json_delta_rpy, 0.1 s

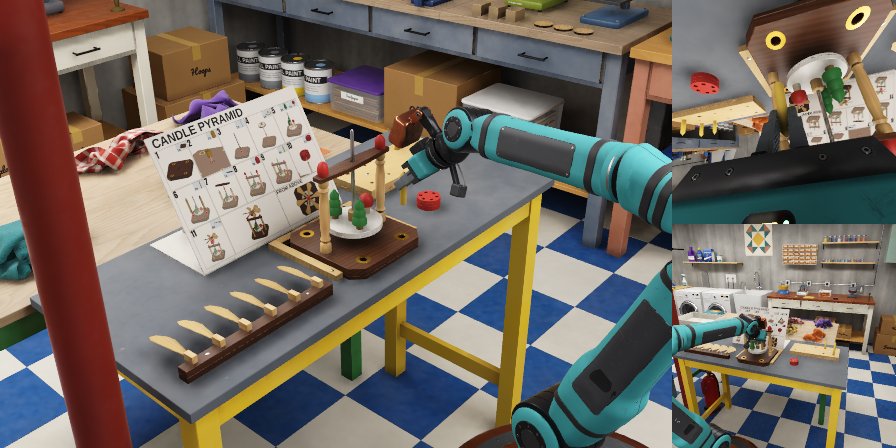R 501 -72 153, 71 0 -70, 0 100 0, 13. Base. Camera -463 1129 904, 61 -63 -48, -73 -68 -3

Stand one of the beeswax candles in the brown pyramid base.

{"arm": {"position": {"x": 0.1, "y": 0.8, "z": -9.7}, "rotation": {"roll": -0.2, "pitch": -0.1, "yaw": -0.1}, "grip": 0.00}}
